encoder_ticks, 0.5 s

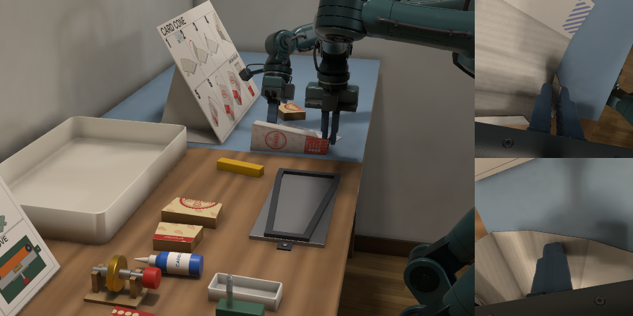R joints 79 24 -92 67 -76 64 -145, 556 -53 795, -2 42 -91, 6 -90 -42, 0. L joints 99 13 -114 99 96 -67 -4, 406 8 813, 1 0 -100, -100 -5 -1, 8. Torso joints 318. Base. Camera 196 1377 1317, 27 -89 -37, -95 -30 1
2950,2316,996,2816,1181,2778,397,0,3180,2195,751,3179,3137,1284,2005,8,318,0,0,2048

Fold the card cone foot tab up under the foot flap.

2947,2314,994,2813,1181,2778,396,0,3179,2195,754,3166,3142,1279,1992,29,318,0,0,2048
